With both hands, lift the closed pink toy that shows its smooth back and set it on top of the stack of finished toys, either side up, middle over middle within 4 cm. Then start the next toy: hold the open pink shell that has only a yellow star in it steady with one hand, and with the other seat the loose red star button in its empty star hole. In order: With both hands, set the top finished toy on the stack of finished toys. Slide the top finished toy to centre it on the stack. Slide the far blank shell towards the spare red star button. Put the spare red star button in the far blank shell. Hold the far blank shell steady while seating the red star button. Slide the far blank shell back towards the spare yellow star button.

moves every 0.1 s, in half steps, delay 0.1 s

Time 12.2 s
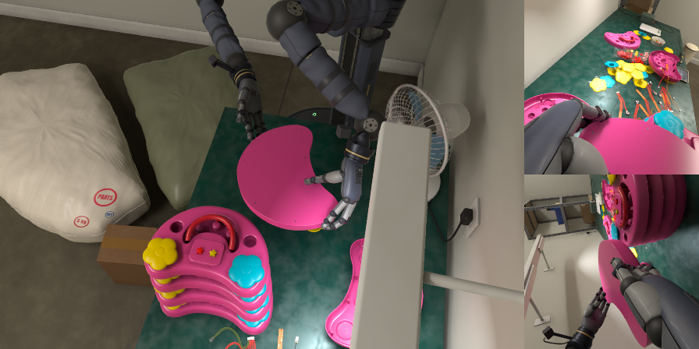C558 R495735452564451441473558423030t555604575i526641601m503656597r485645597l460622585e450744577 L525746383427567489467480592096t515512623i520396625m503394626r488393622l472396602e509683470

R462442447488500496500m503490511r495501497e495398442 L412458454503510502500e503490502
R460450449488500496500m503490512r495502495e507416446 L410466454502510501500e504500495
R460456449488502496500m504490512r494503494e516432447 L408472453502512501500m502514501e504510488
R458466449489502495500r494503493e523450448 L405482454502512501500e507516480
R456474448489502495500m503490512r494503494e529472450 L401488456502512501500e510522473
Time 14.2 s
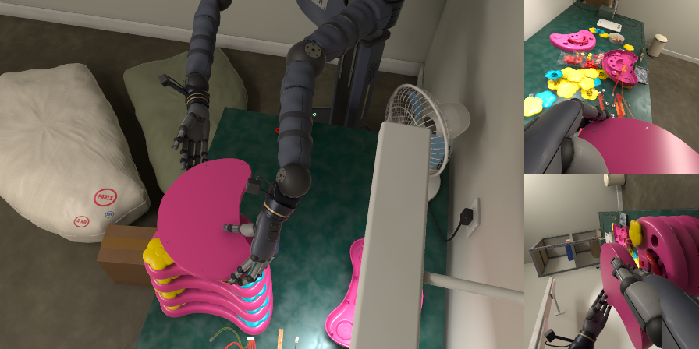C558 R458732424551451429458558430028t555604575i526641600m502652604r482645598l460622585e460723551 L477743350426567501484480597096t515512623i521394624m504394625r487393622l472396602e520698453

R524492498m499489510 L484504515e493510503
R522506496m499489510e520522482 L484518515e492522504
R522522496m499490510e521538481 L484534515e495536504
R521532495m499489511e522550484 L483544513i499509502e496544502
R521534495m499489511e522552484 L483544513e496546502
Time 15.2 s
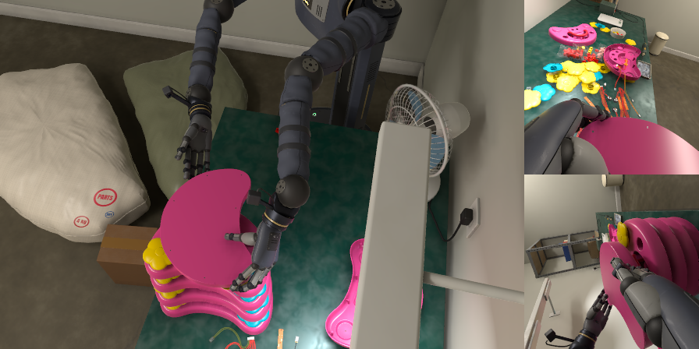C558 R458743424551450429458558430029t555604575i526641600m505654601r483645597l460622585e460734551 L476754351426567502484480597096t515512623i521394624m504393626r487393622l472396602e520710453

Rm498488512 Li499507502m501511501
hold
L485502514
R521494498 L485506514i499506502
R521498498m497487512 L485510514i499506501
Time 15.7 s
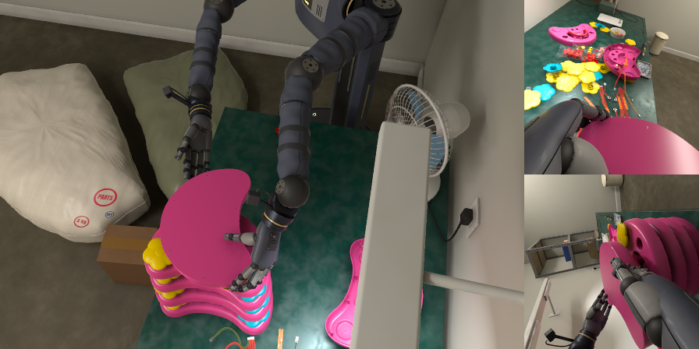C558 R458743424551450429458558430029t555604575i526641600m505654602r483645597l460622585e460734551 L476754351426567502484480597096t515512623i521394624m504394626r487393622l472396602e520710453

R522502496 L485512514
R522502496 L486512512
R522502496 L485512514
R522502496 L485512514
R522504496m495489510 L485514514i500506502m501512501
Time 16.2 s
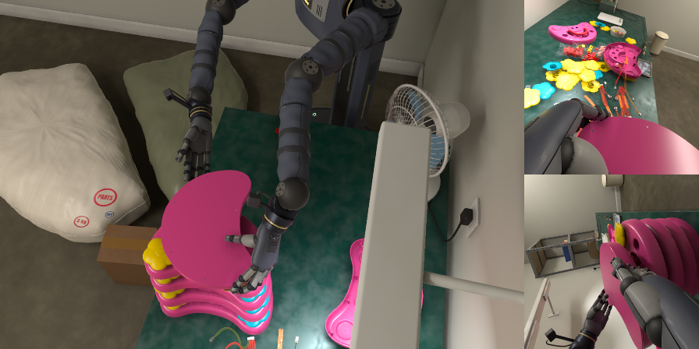C558 R458745424551450430458557430028t555604575i526641600m506652603r482645598l460622585e461736551 L476757351426567502484480597096t515512623i521393623m504393625r487393622l472396602e520711453

R522504496 L486518512504504501500
R501496498500500500500m494491509 L501498498500500500500i499506501
Rm493491509 Li497505501
Rm496494506 L499500502
Rm499493506 Li499498499m500505500
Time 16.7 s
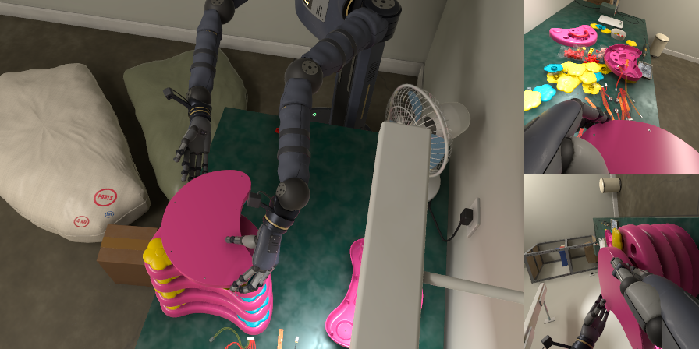C558 R457746424549453427456558432026t555604575i526641600m501648608r482645598l460622585e460736552 L477757350426567500483481597096t515512623i521398626m505399626r487393622l472396602e520712453

Rm499494505 Li499497498m500504500
Rm500495504 Li499496498m500503500
Rm501498503 Li500496498m500503500
R512498504492492497500m501499501 L494502501504502501500i500496498
R516498509491490496500m501501500 L494502498i500496498m500503501
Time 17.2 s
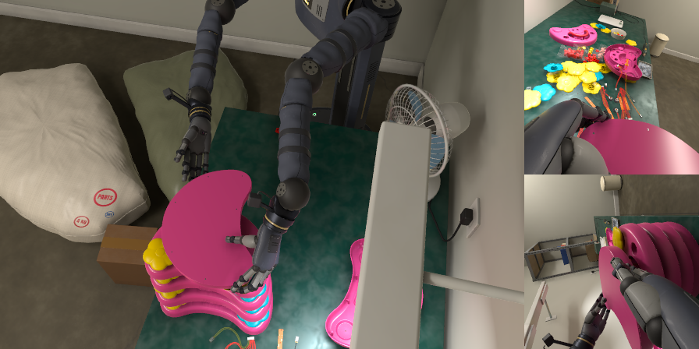C558 R457746424550452428457558431026t555604575i526641600m502649608r482645598l460622585e461736551 L477757350426567501484481597096t515512623i521395625m504396625r487393622l472396602e520712453

R516500509491490496500m501500500 L495502496504504501500i500496498m500503501
R516500509491490496500m501500500 L496502495i500495498m500502501
R514500508491492496500m500499500 L497502493504502501500i500495497
R513500509492492497500 L497502493504502501500i500495497m500502500
R507498510494494498500m499502497 L502500494i500495497
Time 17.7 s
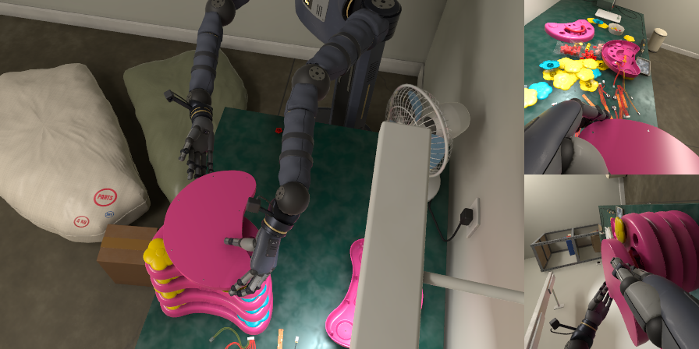C558 R460746427552446434463555425026t555604575i526641600m505649608r482645598l460622585e461738552 L476757349426567505486477596096t515512623i521394624m504395626r487393622l472396602e524713449

R502496514m499502496 L505496494i500498499
R497486518m499503495 L507488493i501500500m499500500
R495478521m500503494 L509478494m500497500
R494462525m501504493 L510462500i500499500
R495448531m501502497 L515446506
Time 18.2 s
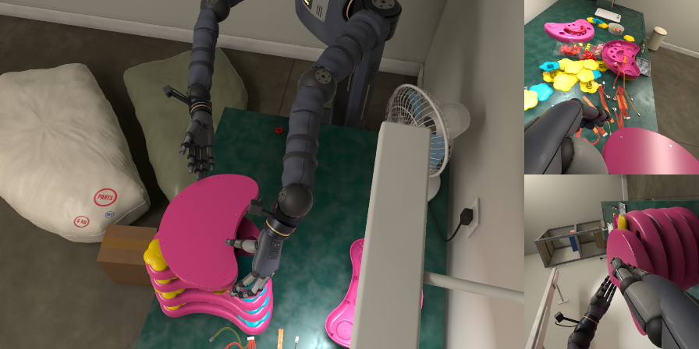C558 R460743431553445436464554424028t555604575i526641600m504651605r482645598l460622585e457737556 L477753347425566506486477596096t515512623i521396625m504395626r487393622l472396602e528713446

R495434538 L518432520
R497428542 L520424534e467434538
R498434540m500501500 L519432541
R500448537 L518446543
R502472521 L513472527
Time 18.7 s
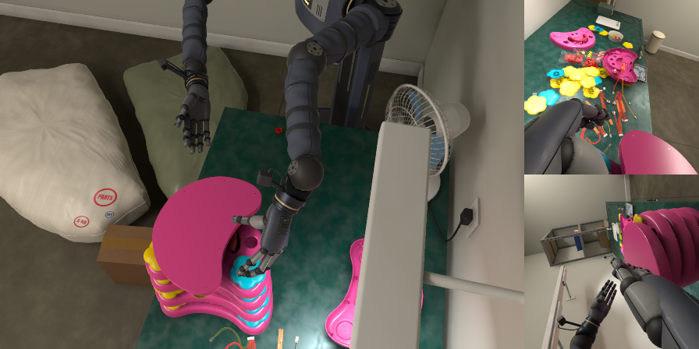C558 R458726441553445436464554424029t555604575i526641600m504654602r482645598l460622585e446731568 L482736354425566505486477596096t515512623i521394624m504394626r487393622l472396602e521700454

R501490506 L504492508
R500500497
hold
hold
hold
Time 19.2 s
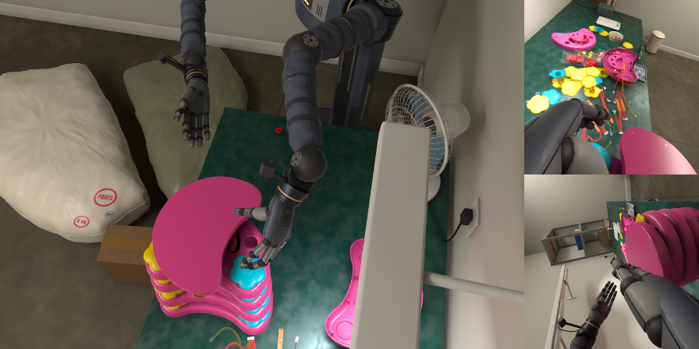C558 R459723443554445436464554423029t555604575i526641600m504654602r482645598l460622585e444729571 L483734356425566505486477596096t515512623i521394624m504394626r487393622l472396602e518696458

L500498503
R499500502 L499498502
hold
hold
hold
R505508489504504505500
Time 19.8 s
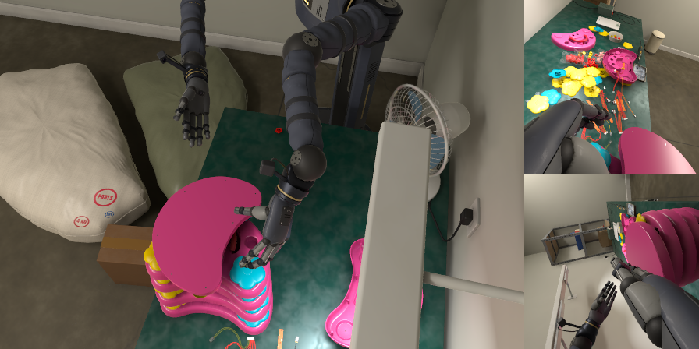C558 R458723443554444436464553423029t555604575i526642600m504654602r482645598l460622585e444729572 L483734357425566505486477596096t515512623i521394624m504394626r487393622l472396602e518696458

R509520474509508509500
R513530462513514512500
R513540455515518516500
R515550452517518517500i500501499
R515554452517516517500i501502497
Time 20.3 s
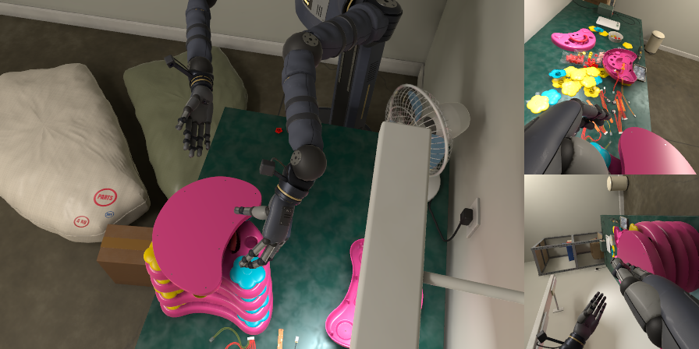C558 R461730435552455427453556432029t555604575i526642599m504654602r482645598l460622585e448735566 L483734357425566505486477596096t515512623i521394624m504394626r487393622l472396602e518696458

R512554459514514515500i500501498
R510550470510512510500
R506542482505508506500i500501499
R503530490i500501499
R503516490i500501498
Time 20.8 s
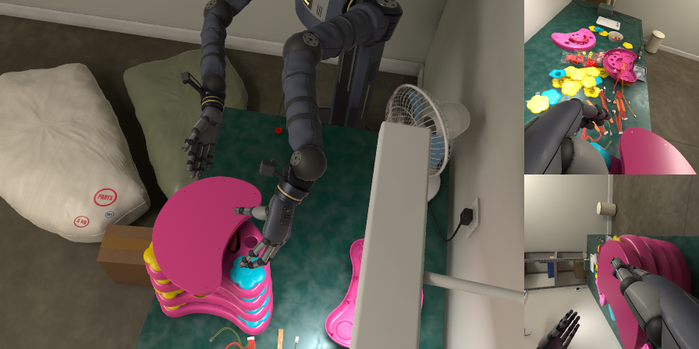C558 R464744425548470417439556444029t555604575i526641601m504654602r482645598l460622585e459747558 L483734356425566505486477596096t515512623i521394624m504394626r487393622l472396602e518696458

R506504485i501502497
R506498482
R506498482
R507500480m500497503
R507500480
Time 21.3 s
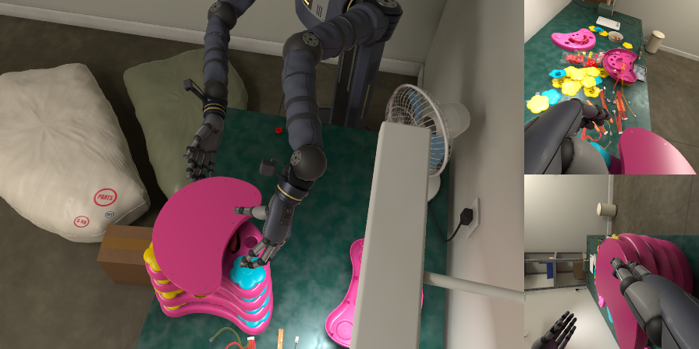C558 R465746421547470417438556445030t555604575i527643597m505654602r482645598l460622585e462745554 L483734357425566505486477596096t515512623i521394624m504394626r487393622l472396602e518696458

R507500480m500498501
R507500480m500501498
R509498481500500500500
R507498483
hold
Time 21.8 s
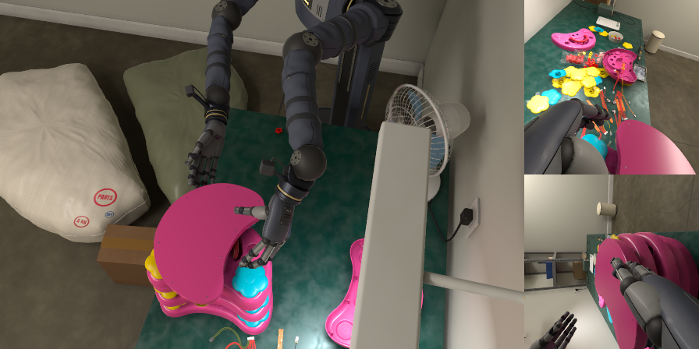C558 R466746416547470417438556445030t555604575i527643597m504653601r482645598l460622585e466740548 L483734357425566505486477596096t515512623i521394624m504394626r487393622l472396602e518696458

R502500497m500499501
hold
hold
Rm500499502
Li499500500m500506500r500502500
Rm500499501 Li497500500m500530495r500521501l501508504
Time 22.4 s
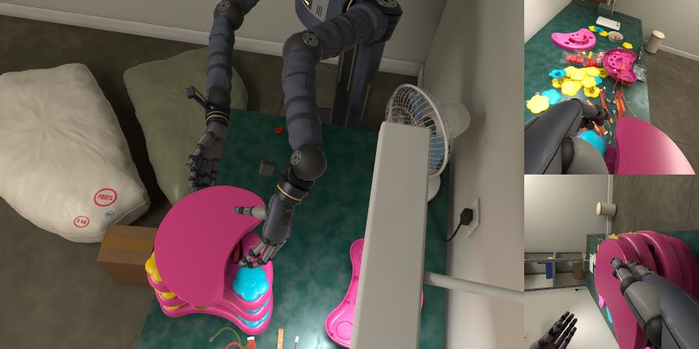C558 R467746414547470417438556445030t555604575i527643597m504653602r482645598l460622585e467739546 L483734357425566505486477596096t515512623i521394624m504394626r487393622l472396602e518696458

Li496500500m501553475r501553487l503537506
Li496500500m502550459r503561457l507560486
Lm501527458r503539447l506551460
Lm501508479r502511462l507523456
Rm500499501 Lm500502493r500501489l501504476
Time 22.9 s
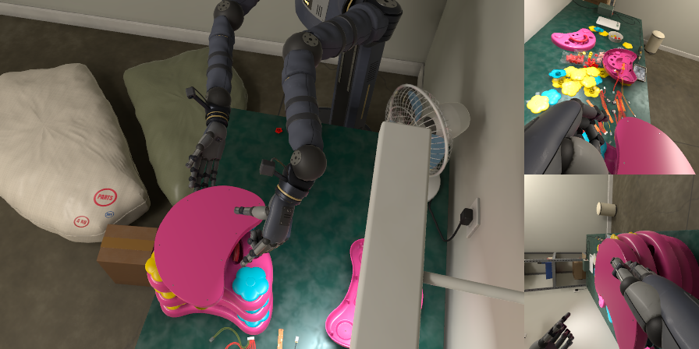C558 R467747414547470417438556445030t555604575i527643597m504653602r482645598l460622585e467739546 L483734357425566505486477596072t515512623i516395624m506455585r490460581l479458588e518696458

Lm500501496r500500498l500500492
R500500503m501499502 L502500501498502499500t500496501i500509502m500500496r500500498l500499495
R494500518501500496500 L504502501494510495500t500488501i499517499
R487502535500500490500m500500501 L506504502490518493500t500487501i500515497
R483504544499498474500 L510512503490522490500t500489498i500512489
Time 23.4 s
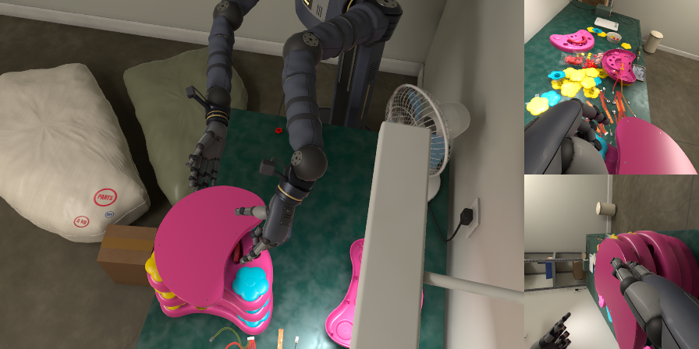C558 R466747416547470417439557445029t555604575i527643597m505653603r482645598l460622585e466740548 L483734357427568506489479597061t515507624i515405625m506456575r490460567l479461560e519696458

R480506545502498457500m499501499 L516518505488520489500t500490492i501512484
R481510540503498445500 L522522504489518492500t500488485i501511488
R482514539500498438500 L522522504490516493500t500490485i501510494
R483514537500498436500 L525524503492514494500t501489490i501508499
R483514534500498436500 L524524505492514494500t501488496
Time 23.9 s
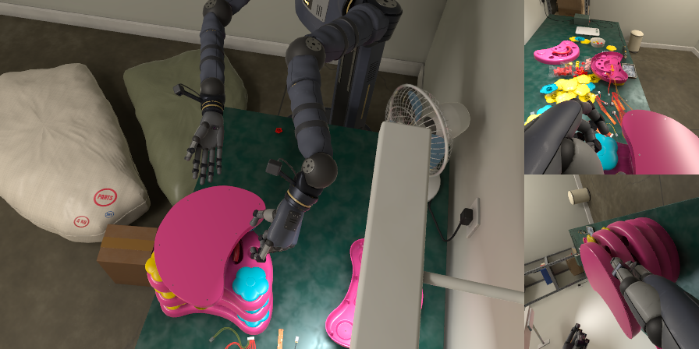C558 R461748427532455417468577445030t555604575i527643597m504654602r482645598l460622585e457746560 L488739358434575512505489599030t516486611i516426608m506456575r490460566l479461560e520698455

R483514534501498437500e470478528 L526526504493512493500t500496499i501505498m500500499r500499499l500500499
R484514535501500437500e474488528 L525528506493512493500i500501500l500501500
R486514537501500437500e477492532 L525528506491514491500t501500499
R486516537501500437500e479494529 L525528506490514493500t501498500
R486516537501500437500 L526530504490514493500t500496499i500504498
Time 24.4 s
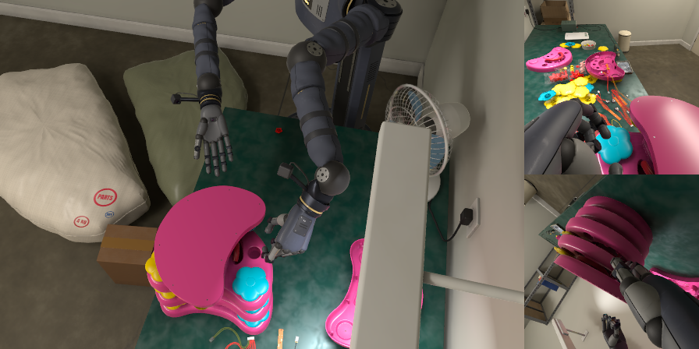C558 R455752436500445416518582446030t555604575i527643597m504654602r482645598l460622585e449742568 L495747359441580514517496598019t516478606i517432608m506456574r490459566l479461560e521700454

R486514537503502438500 L526532504491514491500t501489497i502511495m500500497r500500498l500499498
R485516538503502438500 L528532506491516491500t500498500i500499500m500500501r500500501l500499500e509508491
R485516541503502435500 L530532507491516491500i499495502e510508490
R484516543504504436500 L530532507490518490500m500500502e509510491
R484516543504504436500 L531536508490518490500
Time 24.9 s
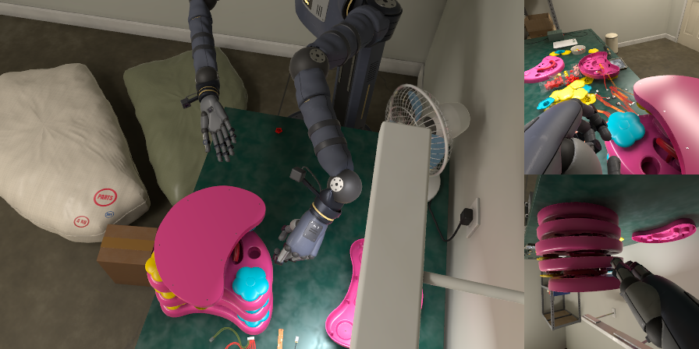C558 R449757447469457415562559448030t555604575i527643597m504654602r482645598l460622585e444743578 L503755360450585514531502595013t517473606i518434607m506457574r490459566l479461559e523703452

R485518544503504438500 L531538508489518487500t500501500
R484518545503504438500 L531540508489520487500
R485520548506506437500 L534538507489520487500
R484520550506506437500e492514551 L536540509489522487500
R484520553506506437500 L537542510488524486500
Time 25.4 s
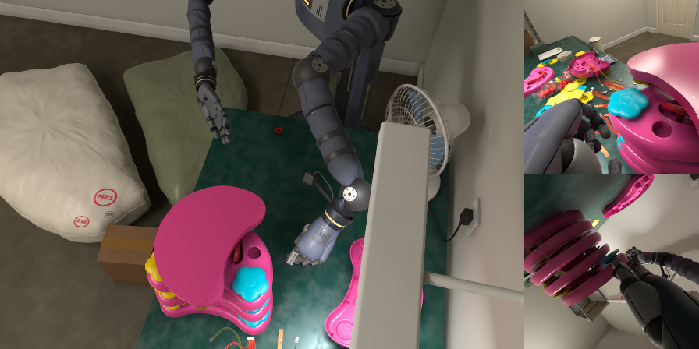C558 R444763459447487416583516446030t555604575i527643597m504654602r482645598l460622585e442749590 L512766362462592514548507587015t517474606i517432608m506456574r490459566l479461560e524708449

R483522554506508437500 L537544510488524486500
R484524555506508437500 L539546511486524485500
R485524558506510437500 L541548512486526485500
R485526561507512439500e495496531 L543548512485528484500e513526489
R485526561507512439500e492482556 L545550513486530482500
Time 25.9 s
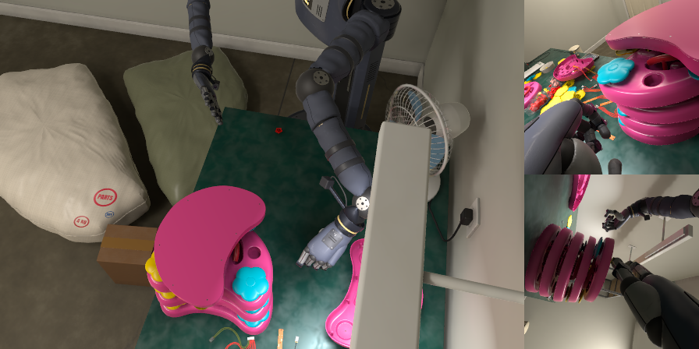C558 R440771474445525420574471440030t555604575i527643597m504654602r482645598l460622585e440751605 L523779365478597509568509573015t517474606i517432608m506457574r490459566l479461560e527716447

R489528566509512437500e493480557 L547552514486530482500
R489528566509516440500e496482556 L547552514486532482500
R492530566509518440500e498482553 L548554515486532482500
R495530565509520440500 L550554516486534482500
R499528566508522441500 L553554516486534482500
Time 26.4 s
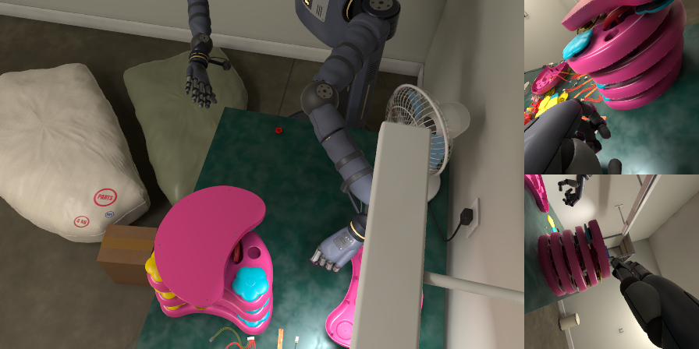C558 R437780492460560430539442428030t555604575i527643597m504654602r482645598l460622585e439746620 L537793368495600499587504549015t517474606i517432608m506457574r490459566l479461560e530725445

R503528564509524443500 L551554515486532482500
R507528559508526444500 L550552516487530483500
R508524553508526449500 L544548517491528486500
R511520543507524456500 L539542514494522488500
R512512531506520465500 L530536510496516492500
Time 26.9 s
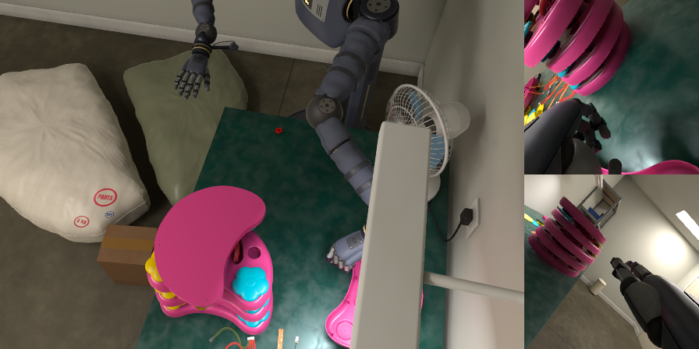C558 R439788509484580442488440421030t555604575i527643597m504654602r482645598l460622585e440742633 L551807372509599486598494521015t517475606i517432608m506457574r490459566l479461560e534736445

R509508519505514476500 L520530507497510493500e511516498
R505504511503510485500 L511524505498506496500e507508497
L505514504
R502502501
hold
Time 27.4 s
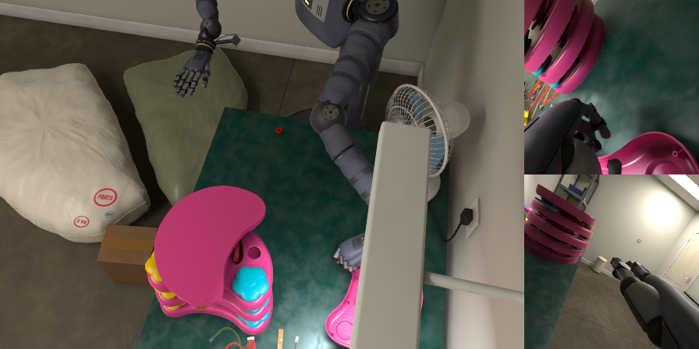C558 R441790514494584446466448422030t555604575i527643597m504654602r482645598l460622585e440740636 L556815374512598483599490512015t517475606i517432608m506457574r490459566l479461560e537741444

R502500501
hold
hold
L500500497
R500500497
hold
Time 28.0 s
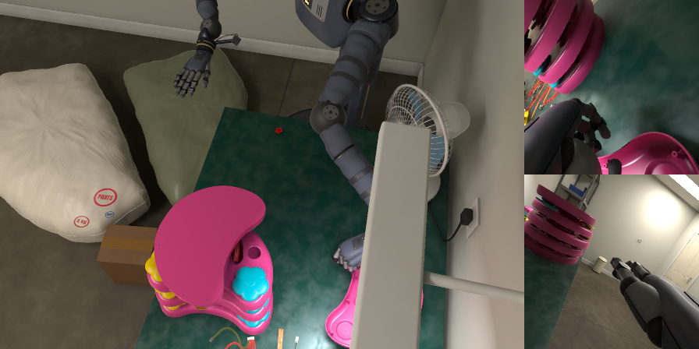C558 R442790514494584446467448422030t555604575i527643597m504654602r482645598l460622585e440740636 L556815373512598483599490512015t517475606i517432608m506457574r490459566l479461560e537741444

hold
hold
L500512500
L501526498
L502534497
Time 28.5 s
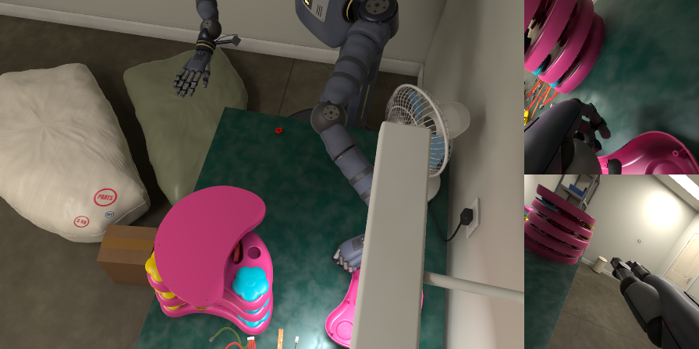C558 R441790514494584446467448422030t555604575i527643597m504654602r482645598l460622585e440741635 L556816373512598483599490512015t517475606i517432608m506457574r490459566l479461560e537741444

L502532497
L501524498
L500516500
L500508500
hold
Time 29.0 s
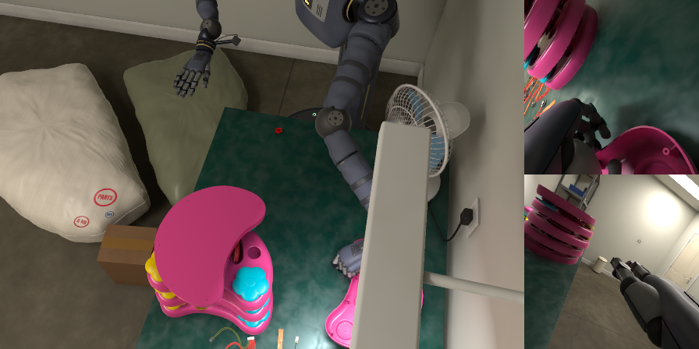C558 R442790514494584446467448422030t555604575i527643597m504654602r482645598l460622585e440741635 L556823373512598483599490512015t517475606i517432608m506457573r490459566l479461560e540746444

hold
Lt500496500i500504500
L502504501i501505500
Lt501496500i501505500
Li500505500
Lt500498500i500505500
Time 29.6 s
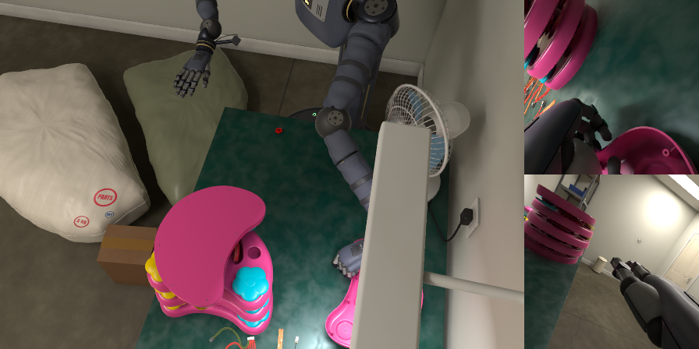C558 R442791514494584446467448422030t555604575i527643597m504654602r482645598l460622585e440741635 L556823373512598482599490512009t517471606i518436608m506457573r490459566l479461560e540746444

Lt500498500i501505500
Lt500497500i501505500
Lt500497500i501505500
Lt500497500i500505500
Lt500497500i500505500
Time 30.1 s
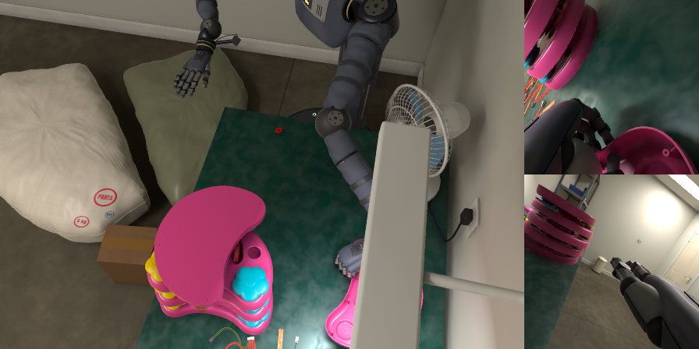C558 R442790514494584446467448422030t555604575i527643597m504654602r482645598l460622585e440741635 L556823373512598482599490512002t518467606i519444608m506457573r490459566l479461560e540746444

Lt500501500i500501500
Lt500499498i500502498m500500501r500500499l500500499
Lt501495497i501504496m500500498r500500497l500500497
Lt501492496i502507495m500500497l501500497
Lm500500497r500500497
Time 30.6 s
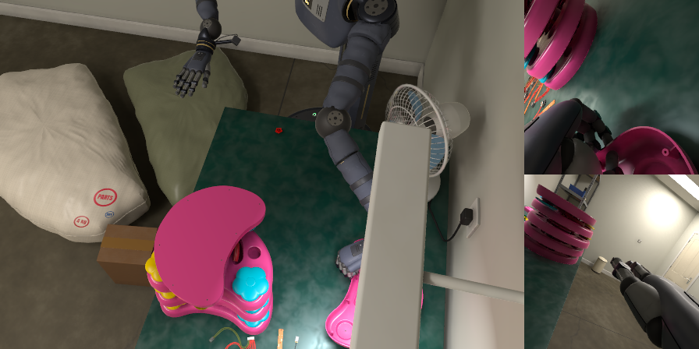C558 R442790514494584446467448422030t555604575i527643597m504654602r482645598l460622585e440741635 L556823373512598483599490512000t518465605i520449606m506456571r490459564l478460558e540746444

Lt501492497i501507497m500500497r500500497l501499498
Lt501492497m500500497l500500498
Lm500500497r500500497l500500498
L495504506498498499500i497507495m500500497l500500498
L489504515498496499500i497508495m500500497r500500497l500499498
